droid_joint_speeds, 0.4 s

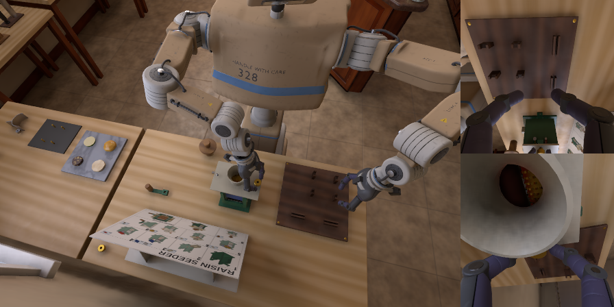R joints 99 0 -100 86 -61 5 13, 398 40 138, 9 33 -94, -96 27 0, 31, tips 0 -24 146, 0 24 146. L joints 120 48 -123 103 -65 25 -35, 395 310 176, 0 -23 -97, 100 1 -1, 35, tips 0 26 146, 0 -26 147. Torso joints 576. Base. Camera 707 53 913, -45 -15 -88, -24 97 -4

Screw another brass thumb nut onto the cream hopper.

[0.03, 0.02, 0.03, 0.02, -0.03, 0.03, 0.01, 0.73, 0.000, 0.000, 0.000, 0.000, -0.003, 0.000, 0.00, 0.00, 0.00, 0.00, 0.00, 0.00, 0.00, 0.71, 0.000, 0.000, 0.000, 0.000, 0.000, 0.000, 0.000, 0.000, 0.000, 0.000]
